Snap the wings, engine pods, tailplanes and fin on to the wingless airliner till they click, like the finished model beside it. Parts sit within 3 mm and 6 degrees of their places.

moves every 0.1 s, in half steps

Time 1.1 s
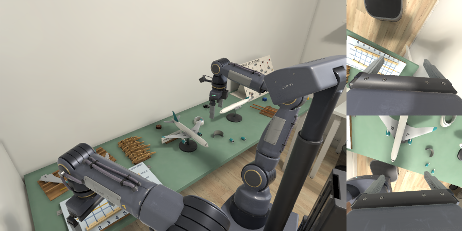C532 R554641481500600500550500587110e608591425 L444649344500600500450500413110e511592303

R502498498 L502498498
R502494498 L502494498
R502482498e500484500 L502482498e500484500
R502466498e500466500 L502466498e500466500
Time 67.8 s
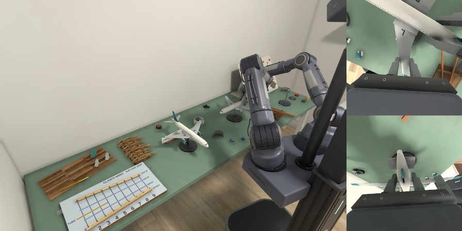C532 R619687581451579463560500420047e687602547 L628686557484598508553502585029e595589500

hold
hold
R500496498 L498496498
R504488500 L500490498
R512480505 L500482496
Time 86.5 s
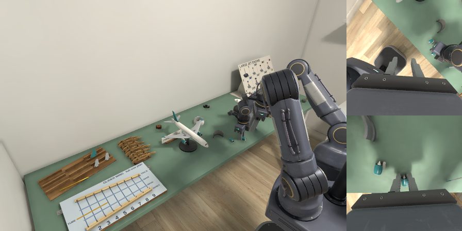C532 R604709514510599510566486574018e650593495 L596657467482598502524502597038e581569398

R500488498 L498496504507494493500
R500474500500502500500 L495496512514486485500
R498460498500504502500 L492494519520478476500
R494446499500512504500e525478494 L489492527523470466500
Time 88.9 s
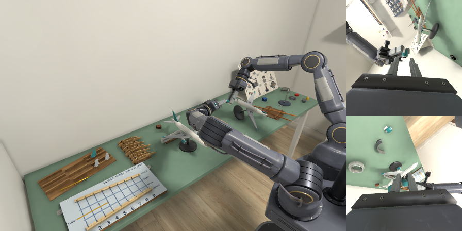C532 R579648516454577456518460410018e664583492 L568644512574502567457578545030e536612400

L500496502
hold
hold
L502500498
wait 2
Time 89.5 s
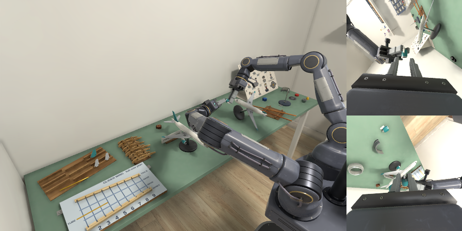C532 R578647516453576455516457411018e663584492 L568644512574500567459580545030e536613401

hold
hold
hold
L504498498
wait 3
L506498503500500498500
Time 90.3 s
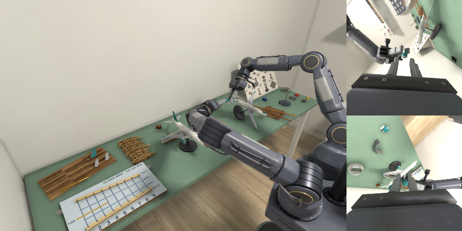C532 R578647516454576455516457411018e663584492 L569644512574500567459580545030e536613401

L511498509502498496500
L519498514503498494500
L521498516502498496500
L521498516
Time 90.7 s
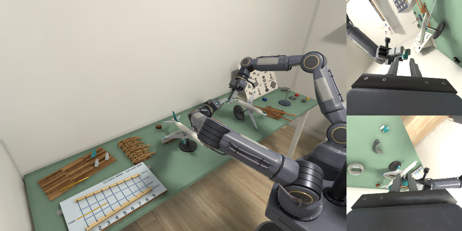C532 R578647516454576455516457411018e663584492 L572644515573497568461580545030e536615403

L519498516
L513498511
L509498507
L506498501
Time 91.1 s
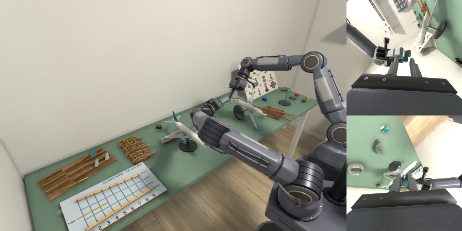C532 R578647516454576455516457411018e663584492 L574644518573497568461580545030e537615405

L504498498
hold
L500498498500500498494
hold
L502498498500500500500
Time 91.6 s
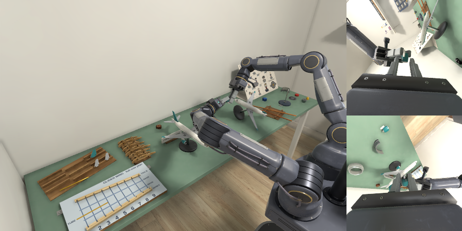C532 R578647516453576455516457411018e663584492 L574644518573496568462581545030e537616405

L502498498
hold
L500498498500500500494
hold
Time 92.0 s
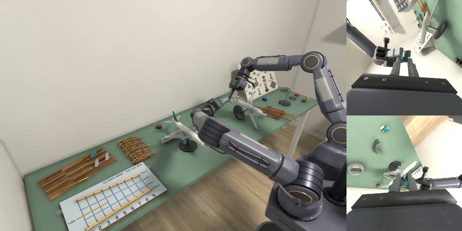C532 R578647516453576455516457411018e663584492 L574644518573497568462581545019e537616405

L502498498500500500494
hold
L502498498500500500494
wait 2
R502500498500502500514
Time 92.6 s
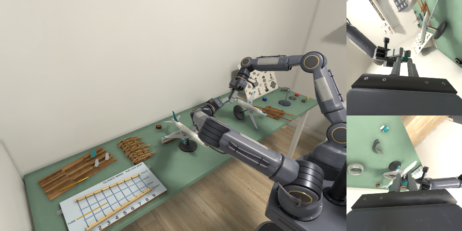C532 R578647516453576454516457411018e664584492 L574644518573497568462581545018e537616405

hold
hold
hold
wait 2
R502496500
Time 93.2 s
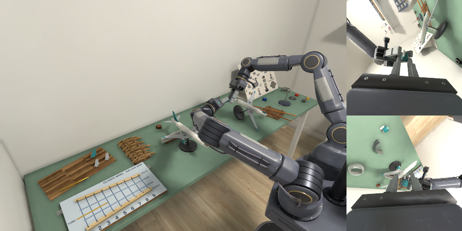C532 R579647516453576455516457411032e664584492 L574643518573497568462581545018e537616405

R506492503
R511488509502498500500 L500500496498500500500
R519484516506494503500 L502502498494500497500
R528488525512486505500 L508504503482498494500
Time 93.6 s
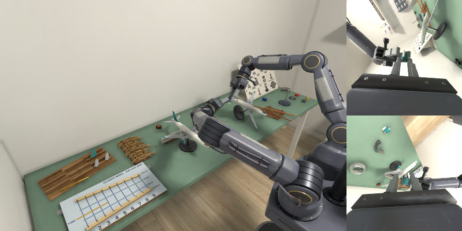C532 R581645518454576455518458411032e665583493 L574644518573497568462582544018e537615405

R535500536519474508500 L519510510469498491500
R544518547529460513500e512518525 L530516517453496487500
R549536555537446516500 L540522526441492482500
R554546560541438516500 L545522531434486479500
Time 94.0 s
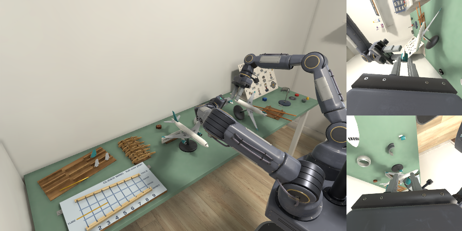C532 R589649528459581459545479413032e667586497 L580647522571512569470594514018e542608410

R554550562541434516500 L547524531430482477500
R554552562541430516500 L547524529430476477500
R552552561539428514500 L545524529432472477500
R554552562539426514500 L545528531432468477500
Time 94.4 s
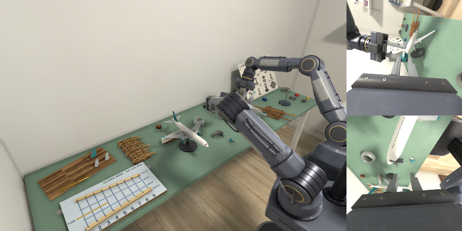C532 R600660541469588465583508445032e668592503 L590653528564536568488592462018e556597418

R554550562535428512500 L541532532436466480500
R556550562533426507500 L538546538438462480500
R564558567532428501500 L532562543440458480500
R558550566530426501500 L529582551440456480500
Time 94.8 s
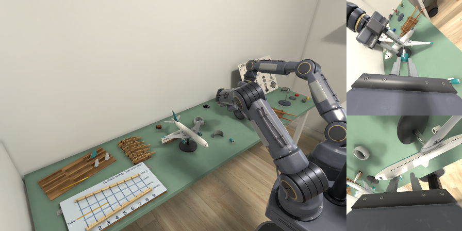C532 R612671555479594474598521498032e669600508 L597663537554558562516565425018e573594431

R560544564528426499500 L523594553439454482500
R555538558524430496500 L519594550445454485500
R547532551519438494500 L516586546455456487500
R534522540515452493500 L511566533467464491500
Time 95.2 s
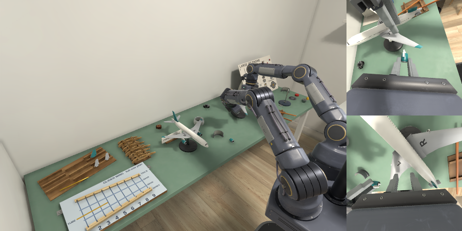C532 R624680568492598483586515549032e669607512 L602683548543575550548529417018e591607447

R523516526511466495500 L508548521477474494500
R515508514506480497500 L505526511486484497500
R508502503502492498500 L502510504494494499500
hold
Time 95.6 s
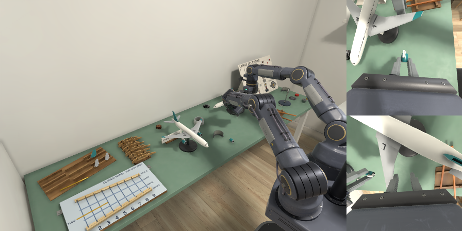C532 R627682573498599487576510564032e668609514 L603690552539580546559517421018e595616452

hold
hold
hold
hold
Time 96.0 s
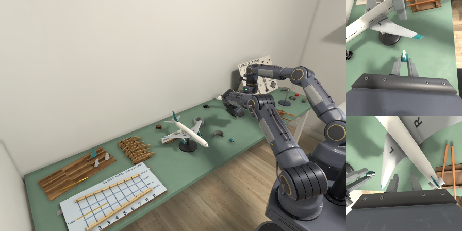C532 R627682573498599487576510564032e668609514 L603690552539580546559517421018e595616452

hold
hold
hold
R498498496 L496496496
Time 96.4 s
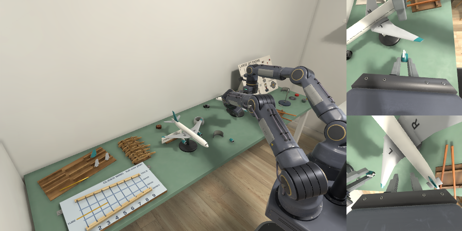C532 R627682573498599487576510564032e668609514 L603690552539580546559517421018e595616452

hold
hold
R498498496
hold
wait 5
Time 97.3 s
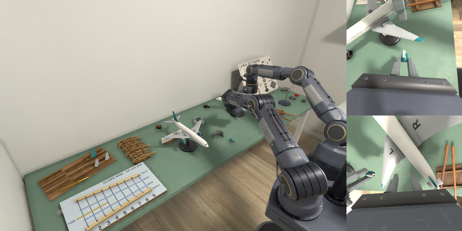C532 R627682572498599487576510564032e668609514 L603690552539580546559517421018e595616452

R500490496 L500498496
R500480496
R500468498
R500460498502498500523
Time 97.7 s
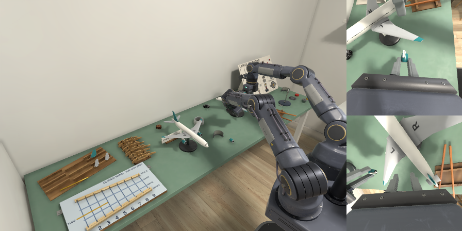C532 R627678573497599487576510564032e668608513 L603690552539580546559517421018e595616452

R502460502502492502500
R505466509504482504500
R508482523509466507500
R513494535515450510500
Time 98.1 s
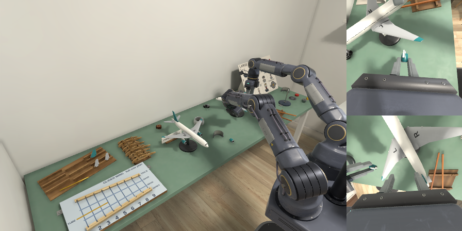C532 R628672576495600491563510577055e669607513 L603690552539580546559517421018e595616452

R514504542519442510500
R514508542521440510500
R511508531517454508500
R508504519512470503500
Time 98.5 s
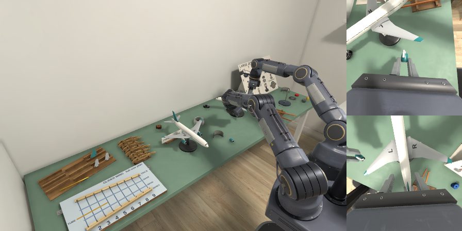C532 R631674585491600502529501596055e672609514 L603690552539580546559517421018e595616452

R503500508506484501500
hold
hold
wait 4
R498508496
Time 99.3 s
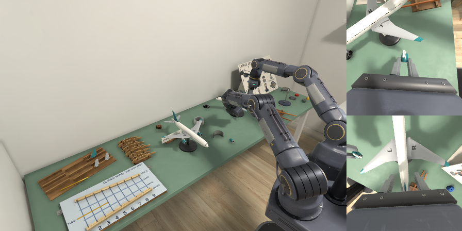C532 R631674586490600503525500597055e673609514 L603690552539580546559517421018e595616452

R498518496
R496532498500500502500
R494540497
R494542495
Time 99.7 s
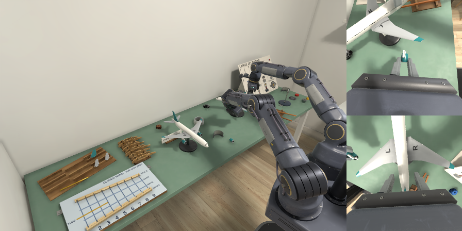C532 R630681586490599502525500597055e673611515 L603690552539580546559517421018e595616452

R496536498
R498526498
R498516498
R498506496
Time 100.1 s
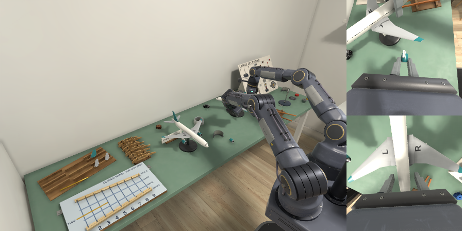C532 R629687586490599502525500597055e672614516 L603690552539580546559517421018e595616452

hold
hold
R500498498500498500460
R500498498500498500460
